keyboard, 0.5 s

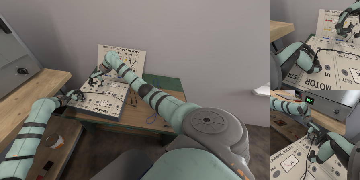R -205 439 389, 2 88 -47, -100 0 -6, 12, tips 14 22 90, 14 57 92, 5 37 63. L -293 508 363, 70 66 29, 39 -1 -92, 11, tips 14 -22 90, 15 -56 92, 5 -36 63. Base. Head -36 41. Camera 612, 7 75 66, 100 -9 0

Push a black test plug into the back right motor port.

L> a1 r10 s1 x1 thumb 1 -1 0
